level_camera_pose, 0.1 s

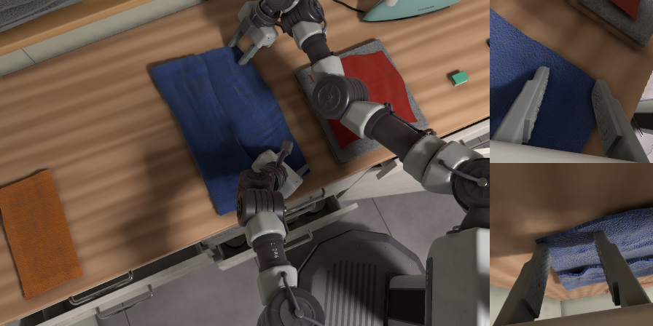R -20 1086 606, -49 84 -25, 47 0 -88, 50. L 132 1085 306, 49 71 50, 71 0 -70, 50. Camera 1097, 0 96 27, 100 0 0
R495772401451584475547500412050 L533771327549571550571500430050

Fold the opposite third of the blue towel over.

R495773401452584474547500412040 L533772327549572549571499430040
